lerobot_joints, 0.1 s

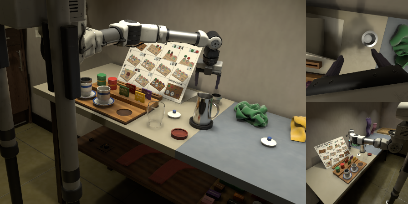R joints -14 89 94 60 100 82 -69, 912 -168 105, 18 7 -98, 36 -93 0, 84. Torso joints 679. Base. Camera -326 -719 611, 75 51 -42, 59 -80 7
{"j1.pos": -13.7, "j2.pos": 88.7, "j3.pos": 93.9, "j4.pos": 60.0, "j5.pos": 99.8, "j6.pos": 81.9, "j7.pos": -68.8, "grip.pos": 76, "t1.pos": 679.5, "forward.pos": 0.0, "left.pos": 0.0, "turn_left.pos": 0.0}

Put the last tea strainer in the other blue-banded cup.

{"j1.pos": -6.2, "j2.pos": 87.1, "j3.pos": 96.0, "j4.pos": 49.8, "j5.pos": 104.7, "j6.pos": 74.5, "j7.pos": -63.0, "grip.pos": 76, "t1.pos": 679.4, "forward.pos": 0.0, "left.pos": 0.0, "turn_left.pos": 0.0}
